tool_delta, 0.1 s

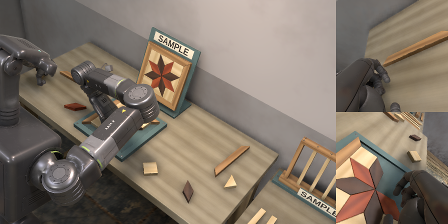R -114 1041 1061, 4 100 5, 77 0 -64, 23, tips 17 20 107, 17 73 108, 6 44 65, -10 42 57, -22 41 52. L -392 1027 1270, 4 100 -2, -36 0 -93, 25, tips 16 -19 106, 17 -75 107, 6 -43 74, -10 -40 66, -21 -39 59. Base. Camera 1074, 7 67 74, 99 -10 0

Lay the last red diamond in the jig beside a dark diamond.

R501516490500500500501t499499499i500501499m500499507r500498505l501499504 L543513501500500500501i500500500m500500500r500500500l500500500 B500500500
